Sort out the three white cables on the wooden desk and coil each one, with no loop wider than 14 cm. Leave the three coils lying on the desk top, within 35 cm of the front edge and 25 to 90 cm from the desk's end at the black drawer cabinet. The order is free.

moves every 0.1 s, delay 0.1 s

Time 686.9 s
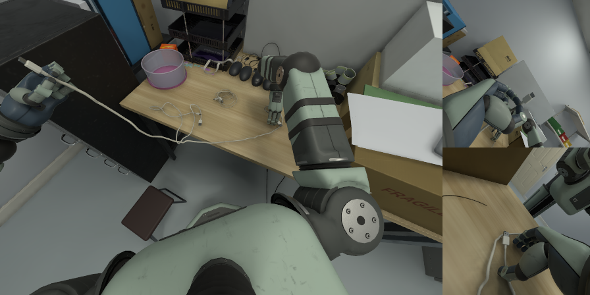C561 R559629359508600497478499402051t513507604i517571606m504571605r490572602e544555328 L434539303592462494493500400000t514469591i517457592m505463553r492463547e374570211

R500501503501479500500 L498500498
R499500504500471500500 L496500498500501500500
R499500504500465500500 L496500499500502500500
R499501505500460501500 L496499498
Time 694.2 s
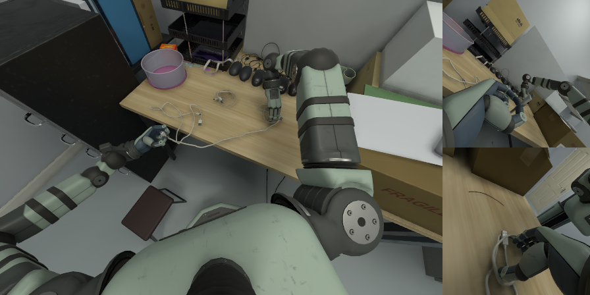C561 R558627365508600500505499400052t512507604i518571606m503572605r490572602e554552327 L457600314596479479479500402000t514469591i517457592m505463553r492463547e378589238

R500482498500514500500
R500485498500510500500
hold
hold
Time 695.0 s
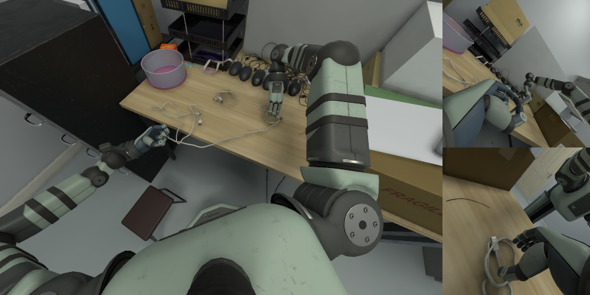C561 R558621364508600498487499401052t512507604i518571606m503572605r490572602e558548326 L457600314596479479479500402000t514469591i517457592m505463553r492463547e378589238

R500498498500540500500t500505500m500495500r500495500
R500498498501549500500t500505500i500495500m500495500
R500498498500546500500t500504500i500499500m500499500
R499497498500537500500t501512499i500494500m500497500
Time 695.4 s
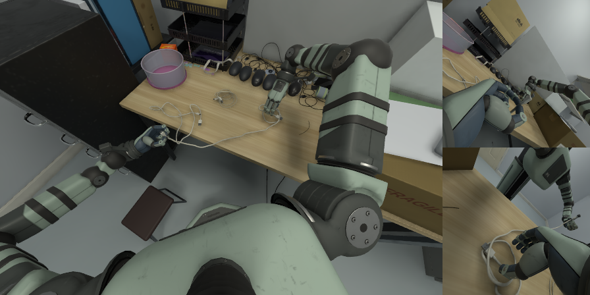C561 R558621364505600493427499432043t513512604i518567606m503567605r490567602e573545321 L457600314596479479479500402000t514469591i517457592m505463553r492463547e378589238

R498498498500528500500t500499500i500499500m501500500
R499499499500522500500t500506499i500495499m500496499
R499499499500519500500t499496500i500501500m501500500
R500499499500519500500m500500501
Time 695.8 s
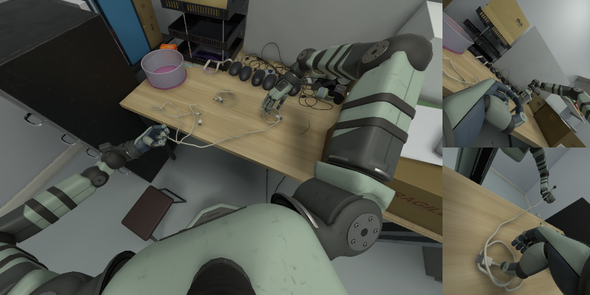C561 R557621364502600492407499462035t513517604i518563605m503565605r490567602e579541316 L457600315596479479479500402000t514469591i517457592m505463553r492463547e378589238

R500499498500519500500m500501500
R499499498501520500500
R499499499501525500500
R499498499500531500500e519490481
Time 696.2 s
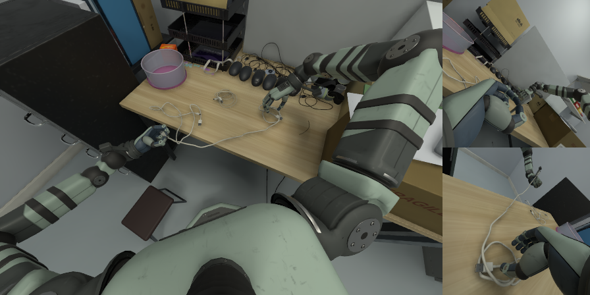C561 R557621364500600492400499494039t512514604i518565606m503565605r490567602e585537310 L457600315596479479479500402000t514469591i517457592m505463553r492463547e378589238

R499498499500542500500
R498498499500551500500
R498499500500556500500
R498499501500556499500
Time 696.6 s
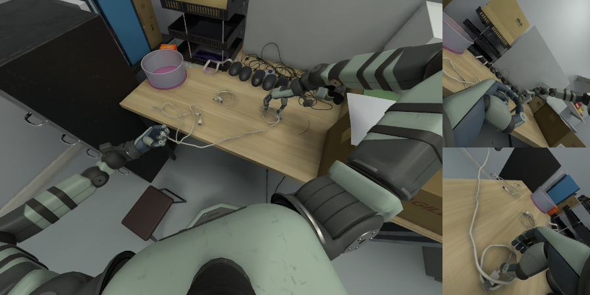C561 R555621364494600493420499560039t512514604i518565606m503565605r490567602e594531298 L457600315596479479479500402000t514469591i517457592m505463553r492463547e378589238

R499499501500556499500
R499499501501555500500e489486497
R499499501501552500500
R499499502501549500500e467486517
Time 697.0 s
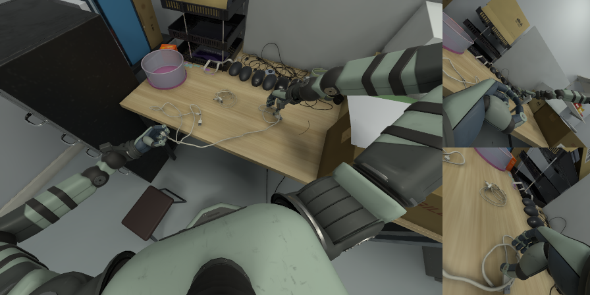C561 R555621365491600499489500599039t512514604i518565606m503565605r490567602e589525296 L457600315596479479479500402000t514469591i517457592m505463553r492463547e378589239

R499499502501547500500
R500500501500547500500
R500500501500548500500
R500500502500552500500
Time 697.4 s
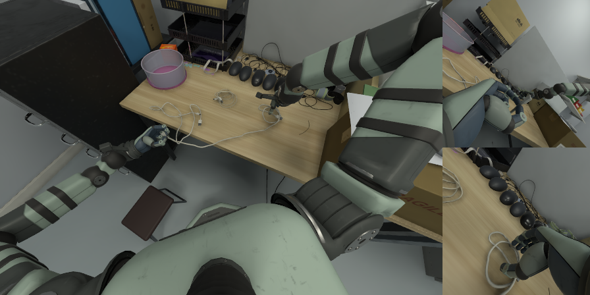C561 R555621366493600505555499583039t512514604i518565606m503565605r490567602e568520306 L457600315596479479479500402000t514469591i517457592m505463553r492463547e378589238

R501500502500556500500
R501500501500557500500e453521524
R502500500500557499500
R503501499500557499500
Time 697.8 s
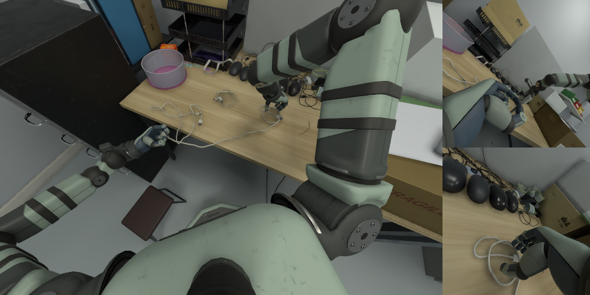C561 R556620366500600508599499516039t512514604i518565606m503565605r490567602e548527316 L457600315596479479479500402000t514469591i517457592m505463553r492463547e378589238

R503502499500557500500e458532517
R504503498499557500500e456537514
R503503498499556500500e461545514
R501505498500554500500
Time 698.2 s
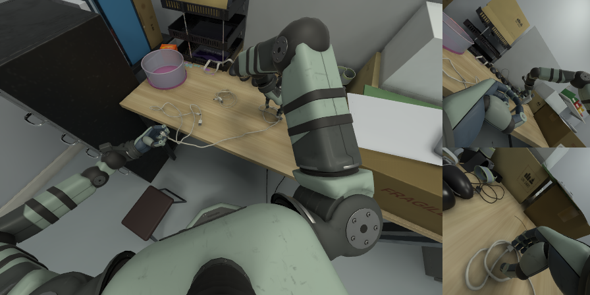C561 R558622366506600505577499436039t512514604i518565606m503565605r490567602e532543322 L457600315596479479479500402000t514469591i517457592m505463553r492463547e378589238

R500504498500548500500e488549512
R500504498500536500500
R501502497500525500500
R501501498500517501500
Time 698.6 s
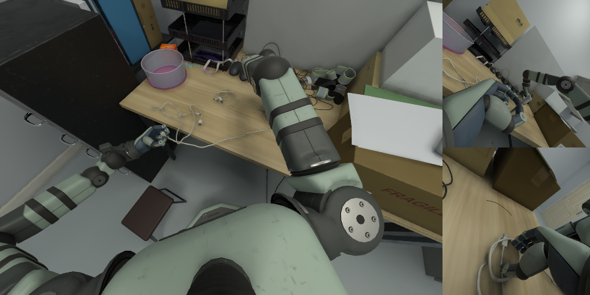C561 R557623366509600502531499405039t512514604i518565606m503565605r490567602e529557326 L457600314596479479479500402000t514469591i517457592m505463553r492463547e378589238

R501502498500512501500
R501506498
R500509499
R500508499
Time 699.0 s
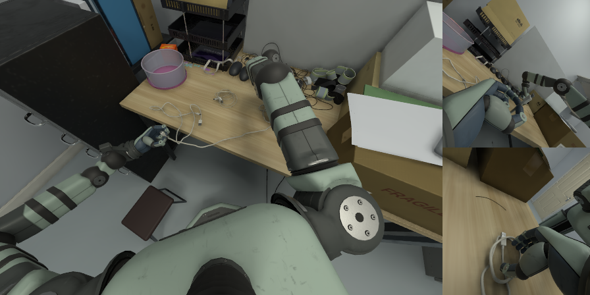C561 R557625366508600500521499402039t512514604i518565606m503565605r490567602e531560327 L457600314596479479479500402000t514469591i517457592m505463553r492463547e378589238

R501507498
R501506498
R501505499
R501504499
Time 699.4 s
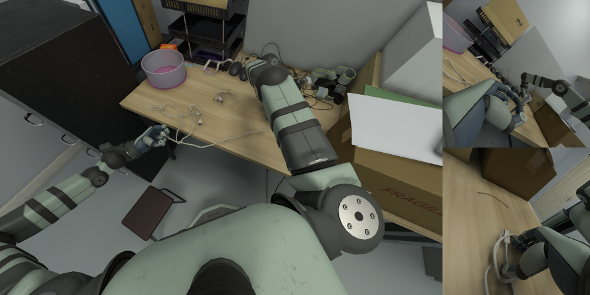C561 R557628366508600501521499402039t512514604i518565606m503565605r490567602e532563327 L457600314596479479479500402000t514469591i517457592m505463553r492463547e378589238

hold
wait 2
Rt500499501
R500501499500497500500t501497501i500503500m500502501r500502500
R499501499500489500500t501492501i500506500m500506501r500505500
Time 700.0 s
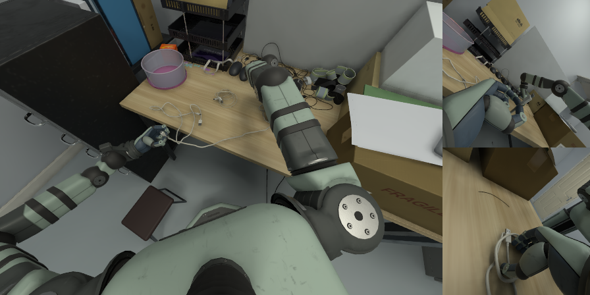C561 R557629366508600501523499403039t512514605i518565606m503566605r490567602e532563328 L457600315596479479479500402000t514469591i517457592m505463553r492463547e378589238

R498501499500479500500t501490500i500506500m500506500
R498501499500471500500t499490500m500506500
R498502498500465500500t499492499m500504500e500470494
R498501498500460500500t498495499m500503500
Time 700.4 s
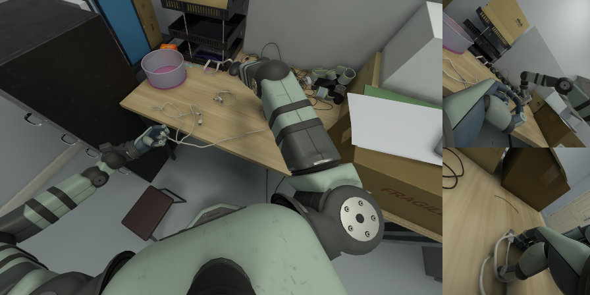C561 R557629366508600504552499415053t514506605i518571606m503571605r490571602e530558326 L457600315596479479479500402000t514469591i517457592m505463553r492463547e378589238

R496501499500456501500t498496499 L503499500
R496501500500454501500t499505500i500498500m500499500r500497500 L504500501498499501500
R496501500500455501500t500512500i500495499m500497500r500495500 L506501501496499503500
R497501499500455500500t500517499i500492499m501495500 L508502501494499504500
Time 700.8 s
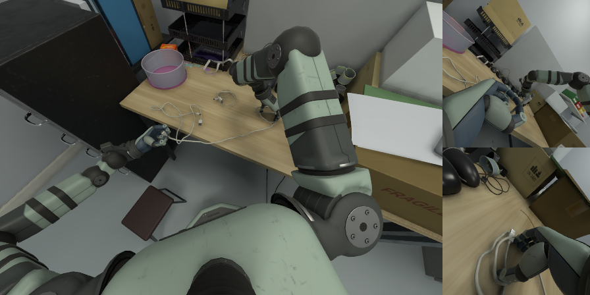C561 R555629366503600507596499471052t513506604i518570605m503571604r490569602e535538321 L459601315596480480479497402000t514469591i517457592m505463553r492463547e378589239

R497501499501455500500t500514499m501495500r500495500 L509502502492498505500
R498501498500456501500t499508499i500495500m500495500r500495500 L510503502491498506500
R498501498500456501500t499503500m500495500r500493500e512478487 L511503503492498507500
R498500498501456501500t499499501m500496501 L512503503492499506500
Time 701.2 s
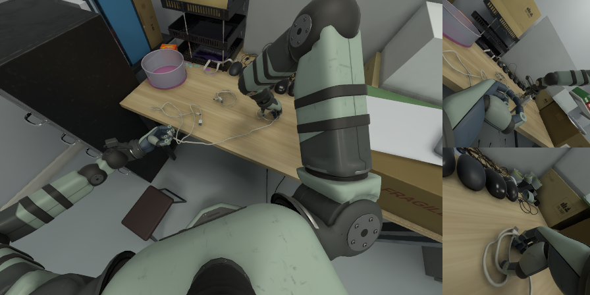C561 R553629366498600508593499536034t513518604i518563605m503565604r490563602e539527315 L463602316598486485483484403000t514469591i517457592m505463553r492463547e378586240

R498500498501456501500r500495500 L511503503491499506500
R499500499500455501500i500499500m500498501 L511503502491498506500
R500500499500455500500i500499500r500497500 L511503502491498507500
R501500498501456500500m500499501 L512502503491498506500
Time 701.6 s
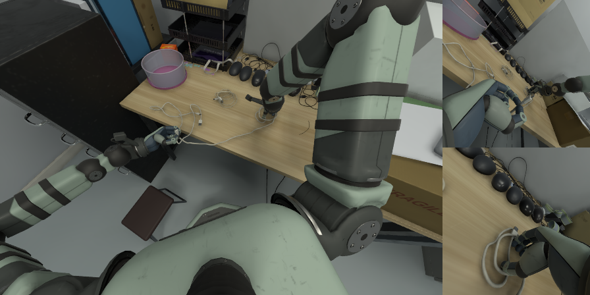C561 R552629365494600504551499586033t513516604i518562605m503561604r490558602e553521311 L467604318599493488487469406000t514469591i517457592m505463553r492463547e378583242

R501500498501456501500r500498500 L511502503492498506500
R501499499500456501500i500499501 L511503502492499506500
R501499499500455500500r500498500 L511503503491499506500
R501499499500455500500i500498500 L511502503491498506500
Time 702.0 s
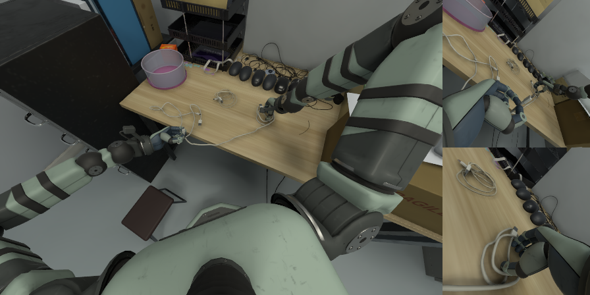C561 R552630364492600500489500599032t513516605i518561606m503560605r490556602e574522306 L471606319600501491492457410000t514469591i517457592m505463553r492463547e378579246

R501499499500455500500t500501500m500499500 L510503502491498506500
R501499499501455501500r500499500 L511503502492498506500
R501499498501454501500i500499500 L511503503491498506500
R501500498500454500500e506520512 L511503503491497506500
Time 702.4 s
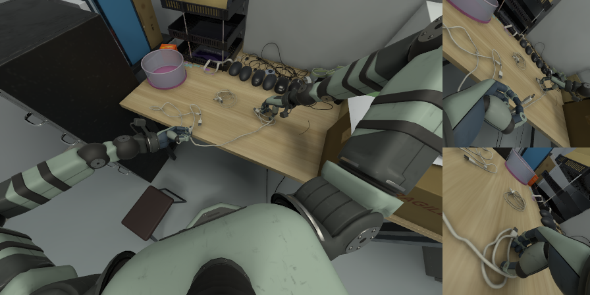C561 R552629364493600495429499571031t513517605i518560605m503559605r490554602e582528306 L476608320599509493499445417000t514469591i517457592m505463553r492463547e380576252

R501500498500455500500 L511503503490495506500
R501499498500456500500i500499500 L512503502490494506500e509494517
R501499498500458500500r500499500 L511503502490494506500
R500499499500462500500m500499500 L510504501491494505500
